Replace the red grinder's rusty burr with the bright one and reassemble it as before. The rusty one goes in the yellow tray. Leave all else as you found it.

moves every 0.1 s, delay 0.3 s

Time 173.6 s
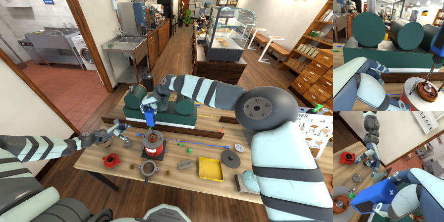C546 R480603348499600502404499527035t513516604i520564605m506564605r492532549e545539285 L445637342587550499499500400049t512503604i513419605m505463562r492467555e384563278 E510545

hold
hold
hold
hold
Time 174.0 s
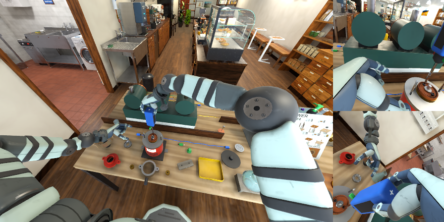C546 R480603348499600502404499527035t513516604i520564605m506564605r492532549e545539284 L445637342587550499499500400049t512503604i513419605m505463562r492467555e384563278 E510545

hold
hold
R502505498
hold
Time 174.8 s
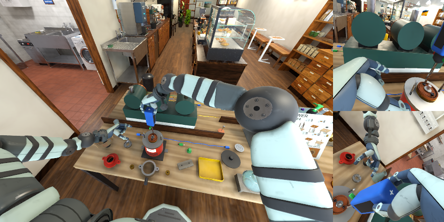C546 R480602348499600502404499527035t513516604i520564605m506564605r492532549e545539284 L445637342587550499499500400049t512503604i513419605m505463562r492467555e384563278 E510545

hold
R501505498
hold
hold
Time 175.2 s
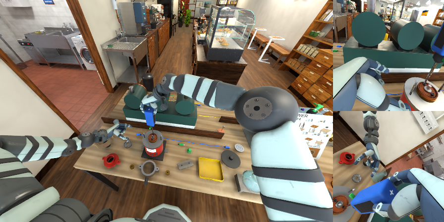C546 R480602348499600502404499527035t513516604i520564605m506564605r492532549e545539284 L445637342587550499499500400049t512503604i513419605m505463562r492467555e384563278 E510545

hold
hold
hold
hold
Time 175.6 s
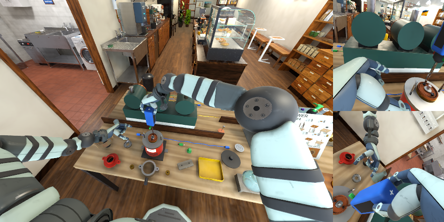C546 R480602348499600502404499527035t513516604i520564605m506564605r492532549e545539284 L445637342587550499499500400049t512503604i513419605m505463562r492467555e384563278 E510545

hold
hold
R502505498
hold
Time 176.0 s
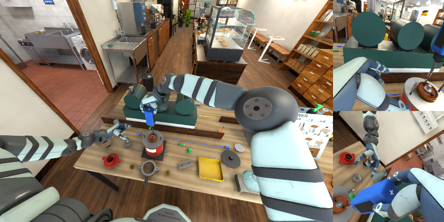C546 R479602348499600502404499527035t513516604i520564605m506564605r492532549e545539284 L445637342587550499499500400049t512503604i513419605m505463562r492467555e384563278 E510545

hold
hold
hold
hold
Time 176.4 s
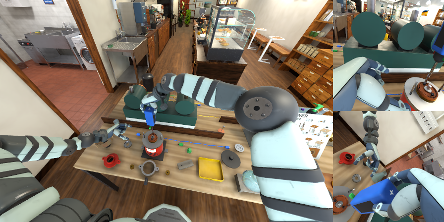C546 R480602348499600502404499527035t513516604i520564605m506564605r492532549e545539284 L445637342587550499499500400049t512503604i513419605m505463562r492467555e384563278 E510545

hold
hold
hold
hold
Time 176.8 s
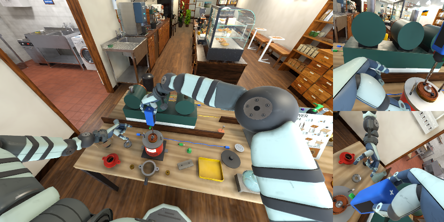C546 R480602348499600502404499527035t513516604i520564605m506564605r492532549e545539284 L445637342587550499499500400049t512503604i513419605m505463562r492467555e384563278 E510545

R501505497
R501503497
R501499497
R502495498
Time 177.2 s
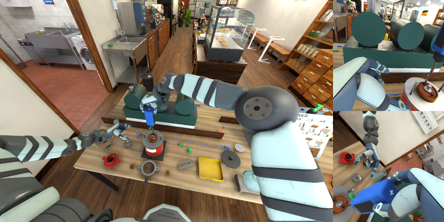C546 R480602348499600502404499527035t513516604i520564605m506564605r492532549e545539284 L445637342587550499499500400049t512503604i513419605m505463562r492467555e384563278 E510545

R502490498
R502483498
R501479497
R501481497
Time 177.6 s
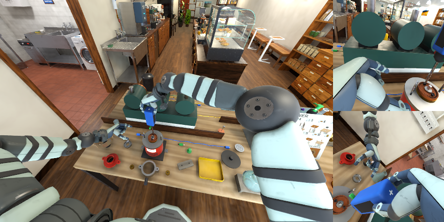C546 R480601347500600501404500527035t513515604i520564605m506564605r492532549e545538283 L445637342587550499499500400049t512503604i513419605m505463562r492467555e384563277 E510545

R501487498
R501493499
hold
R501498498
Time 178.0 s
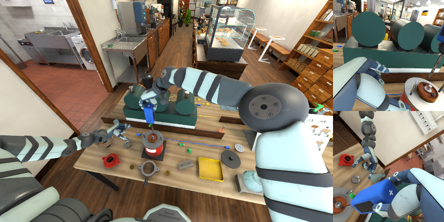C546 R480595347500600501404499527035t513515604i520564605m506564605r492532549e545536282 L445637342587550499499500400049t512503604i513419605m505463562r492467555e384563277 E510545

hold
hold
hold
hold
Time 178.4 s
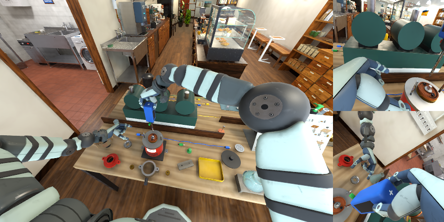C546 R480593347500600501404499527035t513515604i520564605m506564605r492532549e545536282 L445637342587550499499500400049t512503604i513419605m505463562r492467555e384563277 E510545

hold
Li499499500
Lt501503500i500496499
Lt500506500i500494499
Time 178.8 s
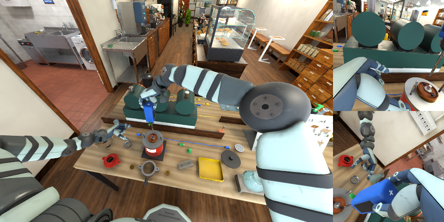C546 R480593347500600501404499527035t513515604i520564605m506564605r492532549e545535282 L445637342587550499499500400049t512503604i513419605m505463562r492467555e384563277 E510545

Lt500507499i500494499
Li500496499
hold
hold
hold
